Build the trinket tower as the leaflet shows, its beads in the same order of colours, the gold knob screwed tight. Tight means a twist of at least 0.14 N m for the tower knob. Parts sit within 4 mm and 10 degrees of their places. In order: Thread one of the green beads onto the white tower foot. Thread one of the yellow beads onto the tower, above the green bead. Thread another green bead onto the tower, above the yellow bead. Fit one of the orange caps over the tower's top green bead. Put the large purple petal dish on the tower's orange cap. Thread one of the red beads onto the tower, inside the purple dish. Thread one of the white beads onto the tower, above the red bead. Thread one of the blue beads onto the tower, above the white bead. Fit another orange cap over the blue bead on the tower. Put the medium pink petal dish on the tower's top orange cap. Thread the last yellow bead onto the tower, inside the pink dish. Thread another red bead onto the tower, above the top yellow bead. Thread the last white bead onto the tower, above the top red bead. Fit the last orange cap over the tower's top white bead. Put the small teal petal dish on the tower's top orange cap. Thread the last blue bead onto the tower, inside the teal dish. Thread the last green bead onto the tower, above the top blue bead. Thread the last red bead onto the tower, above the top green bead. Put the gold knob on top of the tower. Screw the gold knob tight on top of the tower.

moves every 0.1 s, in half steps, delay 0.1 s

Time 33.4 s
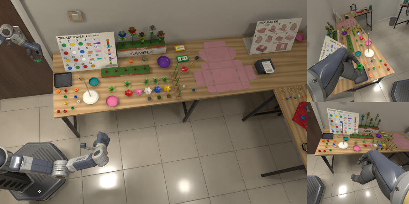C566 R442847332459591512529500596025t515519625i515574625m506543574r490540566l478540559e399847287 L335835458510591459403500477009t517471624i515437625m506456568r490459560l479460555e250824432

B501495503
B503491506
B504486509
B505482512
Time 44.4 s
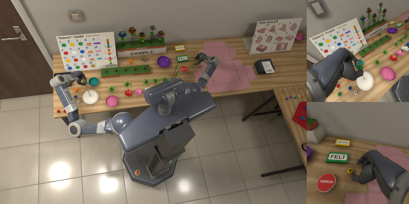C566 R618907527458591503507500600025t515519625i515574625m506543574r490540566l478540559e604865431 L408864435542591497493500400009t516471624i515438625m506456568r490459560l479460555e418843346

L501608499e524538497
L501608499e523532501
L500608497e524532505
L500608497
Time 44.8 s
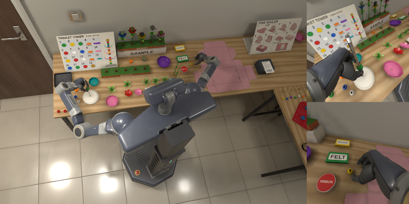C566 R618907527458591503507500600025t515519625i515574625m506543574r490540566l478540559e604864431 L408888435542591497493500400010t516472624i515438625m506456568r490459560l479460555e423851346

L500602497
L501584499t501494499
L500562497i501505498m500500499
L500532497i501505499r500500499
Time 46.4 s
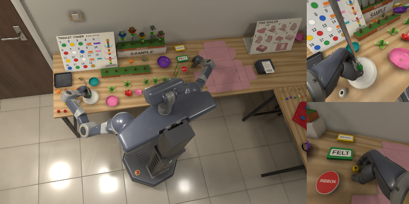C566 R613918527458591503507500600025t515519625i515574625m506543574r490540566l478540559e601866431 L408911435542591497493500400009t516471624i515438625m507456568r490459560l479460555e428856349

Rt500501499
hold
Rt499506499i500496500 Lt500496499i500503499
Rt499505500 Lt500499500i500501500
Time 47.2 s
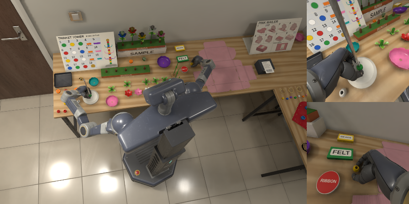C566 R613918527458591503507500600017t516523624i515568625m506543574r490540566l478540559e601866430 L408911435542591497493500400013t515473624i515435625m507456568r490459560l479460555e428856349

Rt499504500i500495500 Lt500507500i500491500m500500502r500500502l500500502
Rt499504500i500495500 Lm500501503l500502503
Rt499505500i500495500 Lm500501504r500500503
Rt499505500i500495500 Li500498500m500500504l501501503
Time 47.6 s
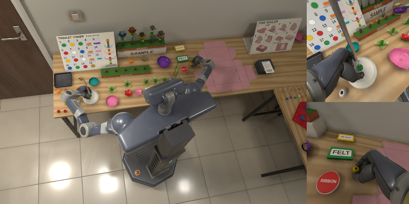C566 R613918527458591503507500600012t516526625i515562626m506543574r490540566l478540559e601866430 L408911435542591497493500400023t515480624i515427625m507457572r490459563l478461557e428856349

Rt499502500i500499500 Lr500500502
Rt500506498i501495498m500500499r500500499 L501500499r500500502
R499498499t499509497i501492497m500500497r500500497l500500498 L499496499
R499476499t500509498i501493498l501500497e507500496 L493480498r500501501
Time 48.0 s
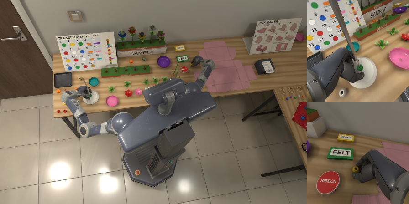C566 R613918527458591503507500600010t516527624i516561625m506544573r490540565l478540559e601866430 L408911435542591497493500400024t515480624i515426625m507456574r490459565l479461559e428856349

R499448501501498499500m500500497r500500497 L483460496
R494424503501496499500t500505499i501495499m500500497r500500497l501500498 L474446486
R487414507500494500500m500500497l500500498 L466440472e475474485
R477406513500490500500m500500497r500501498l500501498 L464448449500502500500e479478471
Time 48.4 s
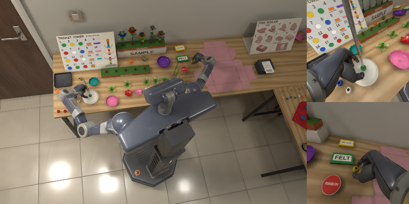C566 R611902528458591502503500600010t515527624i516561626m506544569r490540561l479540555e603866431 L402899431542591497493500400024t515480624i515426625m507456574r490460566l479461559e424852347

R469402520500486500500 L466458431e486486461
R468400521500484500500 L473470435499502499500
R467398520499482501500 L481480450499504499500
R465400521499484501500 L491490473
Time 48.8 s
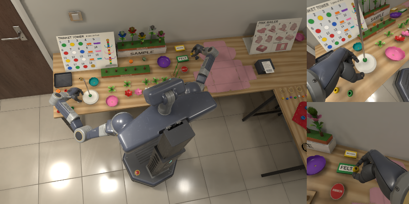C566 R604883532458591497493500600010t515527624i516561626m506544568r490541561l479541554e605858438 L397894419542591496491500400024t515480624i515426625m507456574r490460566l479461559e422850340

R465400524500484500500
R466400523501484501500 L501498499
R468400521501484501500
R464402520500484500500
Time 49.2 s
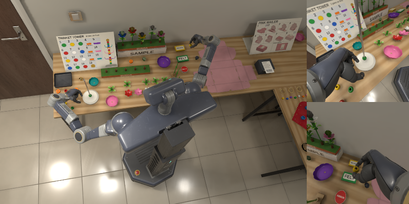C566 R597861538459591492481500598010t515527624i516561626m506544568r490541561l479541554e606846448 L396894419542591496491500400024t515480624i515426625m507456574r490460566l479461559e422850339

R457404518500482500500
R442412510500482500500e493438539
R431422501500482500500t501506499m500500501
R417440492501480501500
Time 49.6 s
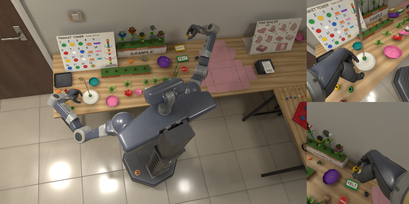C566 R585842540461591486468500595010t515527624i516561626m506544568r490541561l479541554e604834457 L396894419542591496491500400024t515480624i515426625m507456574r490460566l479461559e422850339

R404458484501480501500
R400476477500482500500
R398490471499484501500
R398498469499484501500
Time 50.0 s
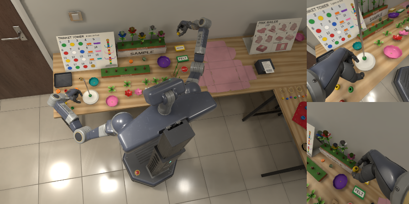C566 R563836536463591481455500589010t516527624i516561626m506544568r490541561l479541554e596834460 L396894418542591496491500400024t515480624i515426625m507456574r490460566l479461559e422850339

R400498467500484500500
R400498467500484500500
R398498469501484501500e462508505
R398500469501484501500
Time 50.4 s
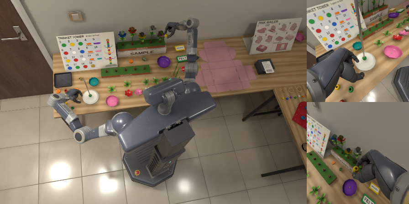C566 R541836529465591477444500583010t516527624i516561626m506544568r490541561l479541554e588837461 L396894418542591496491500400024t515480624i515426625m507456574r490460566l479461559e422850339

R400500467500484500500
R400502464499484501500
R401504460499482501500
R407508452500482500500
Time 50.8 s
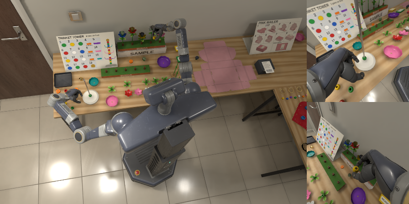C566 R519837521468591472434500575010t516527624i516561626m506544568r490541561l479541554e578838461 L396894418542591496491500400024t515480624i515426625m507456574r490460566l479461559e422850339

R413514444501484501500
R425522433501484501500
R434528425500482500500e478532482
R446534417500482500500e485536478
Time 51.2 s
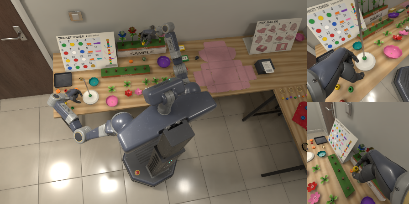C566 R501842507473591469425500566010t516527624i516561626m506544568r490541561l479541554e571844458 L396894418542591496491500400024t515480624i515426625m507456574r490460566l479461559e422850339

R456536416499484501500
R468530429499488501500
R480522448500490500500
R493512471500494500500
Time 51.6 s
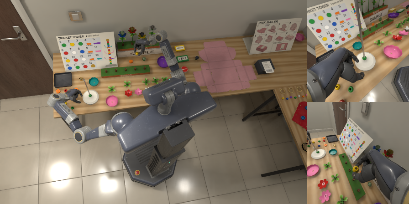C566 R493848492476591466419500558010t516527624i516561626m506544568r490541561l479541554e569852453 L396894418542591496491500400024t515480624i515426625m507456574r490460566l479461559e422850339

hold
hold
hold
hold
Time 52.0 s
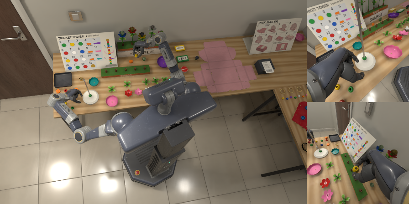C566 R493849491476591466418500558010t516527624i516561626m506544568r490541561l479541554e569853452 L396894418542591496491500400024t515480624i515426625m507456574r490460566l479461559e422850339

hold
R503498500
R504498502 L503496500
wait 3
B501503500
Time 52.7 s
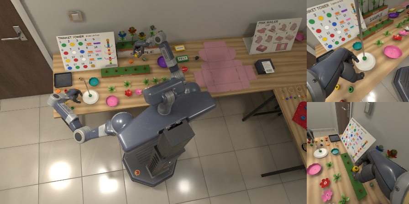C566 R493849491476591466418500558010t516527624i516561626m506544568r490541561l479541554e569853452 L396893419542591496491500400024t515480624i515426625m507456574r490460566l479461559e422850339

B505512501
B510526502
B515539503
B519548504
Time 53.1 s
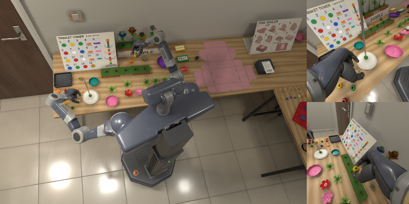C566 R487849491475590465418499557010t516527624i516561626m506544568r490541561l479541554e558853451 L390893417541591496491499400024t515480624i515426625m507456574r490460566l479461559e412850337

B522553505
B522555505
B521553505
B519548504
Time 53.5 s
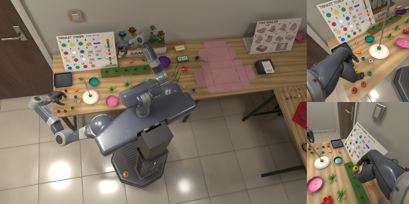C566 R458849486477591465417500556010t516527624i516561626m506544568r490541561l479541554e531853448 L362894411542591496492500400024t515480624i515426625m507456574r490460566l479461559e387850332

B515539503
B510527502
B505514502
hold
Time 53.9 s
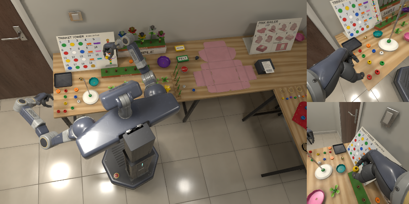C566 R440849482477591465417500555010t516527624i516561626m506544568r490541561l479541554e517853445 L345894407543590497493500400024t515480624i515426625m507456574r490460566l479461559e373850328

hold
hold
hold
hold
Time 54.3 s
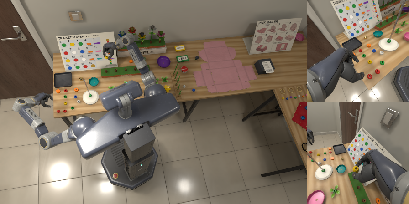C566 R442849483476591465417500555010t516527624i516561626m506544568r490541561l479541554e517853445 L346893407542591497493500400024t515480624i515426625m507456574r490460566l479461559e374850328

hold
hold
hold
hold
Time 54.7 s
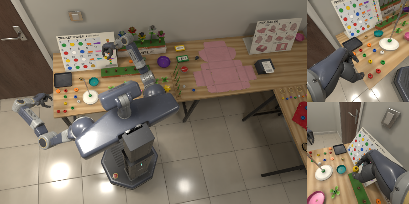C566 R440849482477591465417500555010t516527624i516561626m506544568r490541561l479541554e517853445 L345893407542591497493500400024t515480624i515426625m507456574r490460566l479461559e373850328

R500498494 L507500499
R484496474 L527512503
R467492449 L551524505
R454490426 L568534506
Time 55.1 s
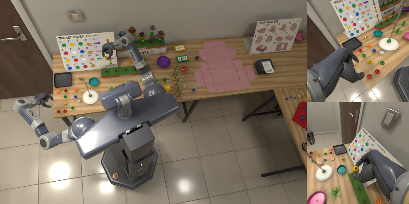C566 R438848479477591465417500555010t516527624i516561626m506544568r490541561l479541554e515854444 L349895408542591497493499400024t515480624i515426625m507456574r490460566l479461559e376854327

R447488413 L573536506
R443488408 L568532506
R440486408 L558526507e527526488
R440486408 L545522505e522518491
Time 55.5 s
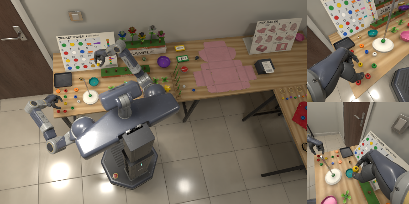C566 R426846460477591465417500555010t516527624i516561626m506544568r490541561l479541554e508856441 L363903409542591497493500400024t515480624i515426625m507456574r490460566l479461559e384862323

R444486413 L535516503e517514495
R455488427 L527512503
R467492446 L521508502
R484496471 L514504501
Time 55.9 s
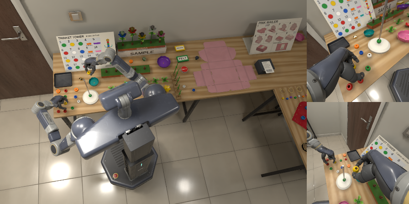C566 R414844443477591465417500555010t516527624i516561626m506544568r490541561l479541554e500855439 L370906410542591497493500400024t515480624i515426625m507456574r490460566l479461559e388865322

R498498491499500501500 L510502499
hold
hold
hold
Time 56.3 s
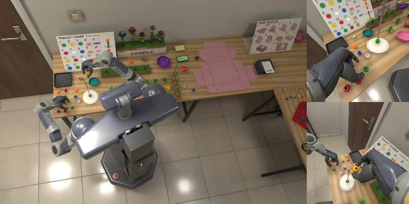C566 R413843441477591465417500555010t516527624i516561626m506544568r490541561l479541554e499855439 L372907410542591497493500400024t515480624i515426625m507456574r490460566l479461559e389865322

hold
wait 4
R495498488 L510514499
R487500477 L520530498
R484502474 L524540497
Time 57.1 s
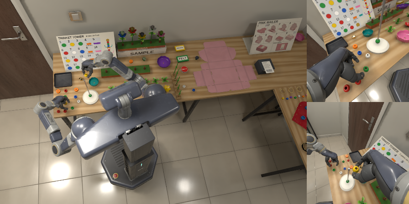C566 R412843439477591465417500555010t516527624i516561626m506544568r490541561l479541554e498855438 L373909410542591497493500400024t515480624i515426625m507456574r490460566l479461559e390867322

R487504477 L521542497
R492504485 L519534497
R497504494 L514522498
R501504499 L508510500
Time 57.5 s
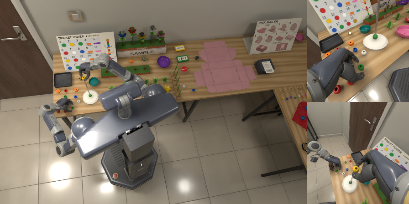C566 R409844436477591465417500555010t516527624i516561626m506544568r490541561l479541554e497855437 L377917410542591497493500400024t515480624i515426625m507456574r490460566l479461559e394869322

R503506497
R503508497
R503510500 Lt499500500
R503516500
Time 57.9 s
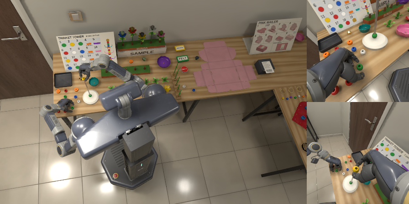C566 R409846435477591465417500555010t516527624i516561626m506544568r490541561l479541554e498856436 L377918410542591497493500400025t516481624i515426625m507456574r490460566l479461559e395869322

R503524500e513510496
R503540500
R503562500 Li499499500
R503582500
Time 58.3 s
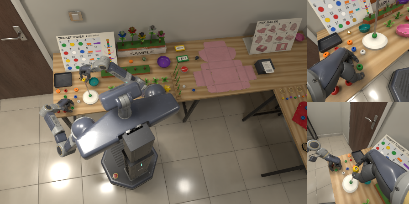C566 R409853435477591465417500555010t516527624i516561626m506544568r490541561l479541554e502861433 L377918410542591497493499400025t515481624i515426625m507456574r490460566l479461559e395869322

R501594499
R501600499
R503600500 L501502499
R503600500
